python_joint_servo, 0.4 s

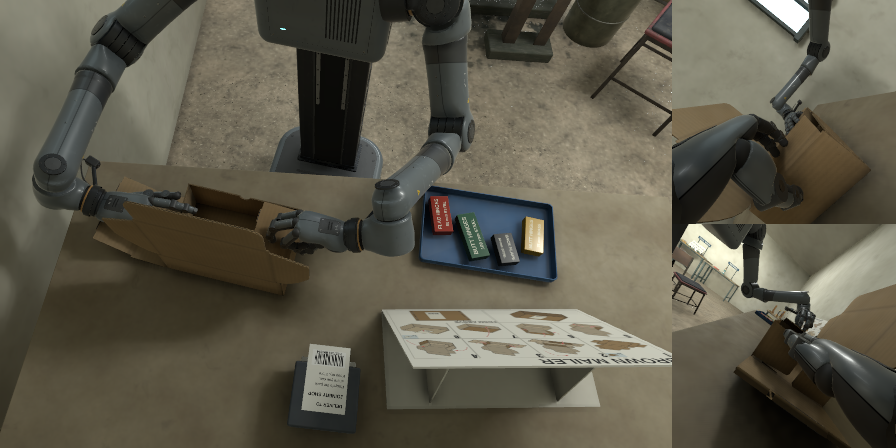R joints 23 51 -16 78 119 -86 -84, 523 -248 8, -3 48 -88, -1 88 48, 28, tips 58 103 74, 33 141 98, 6 153 101, -22 143 99. L joints 17 24 -11 108 87 -72 -65, 533 40 83, 21 -55 -81, 7 84 -54, 57, tips 17 -12 124, 27 -89 124, 6 -82 124, -13 -40 67. Torso joints 582. Base. Camera 869 169 921, -43 -5 -90, -21 98 5
right.servo_j([0.410, 0.882, -0.288, 1.363, 2.083, -1.493, -1.466])
right.gripper.move(0.028)
right.move_thumb(0.058, 0.103, 0.074)
right.move_index(0.033, 0.141, 0.098)
right.move_middle(0.006, 0.153, 0.101)
right.move_ring(-0.022, 0.143, 0.099)
left.servo_j([0.300, 0.420, -0.195, 1.879, 1.526, -1.259, -1.139])
left.gripper.move(0.057)
left.move_thumb(0.017, -0.012, 0.124)
left.move_index(0.027, -0.089, 0.124)
left.move_middle(0.006, -0.082, 0.124)
left.move_ring(-0.013, -0.040, 0.067)
torso.move(0.582)
base.move(0.000, 0.000, 0.000)

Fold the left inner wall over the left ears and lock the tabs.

right.servo_j([0.416, 0.878, -0.314, 1.353, 2.050, -1.489, -1.461])
right.gripper.move(0.013)
right.move_index(0.032, 0.134, 0.105)
right.move_ring(-0.022, 0.141, 0.100)
left.servo_j([0.306, 0.419, -0.198, 1.871, 1.522, -1.259, -1.137])
left.gripper.move(0.054)
left.move_thumb(0.017, -0.011, 0.124)
left.move_index(0.026, -0.082, 0.125)
torso.move(0.581)
base.move(0.000, 0.000, 0.001)
